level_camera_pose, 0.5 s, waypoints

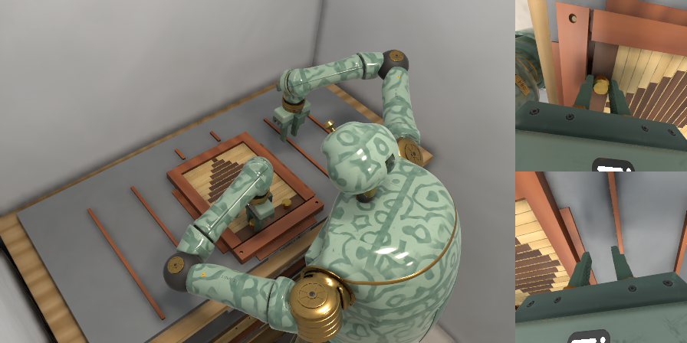R 149 1037 1053, 0 100 -1, 78 1 62, 35. L 42 1073 737, 1 100 0, -56 0 83, 27. Base. Camera 1137, 4 76 65, 100 -5 0
R537759513500600499578501562035 L510768434501600500444500583027 B500500500

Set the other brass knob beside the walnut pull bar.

R537759513500600500578500563035 L511768434500600500425500566042
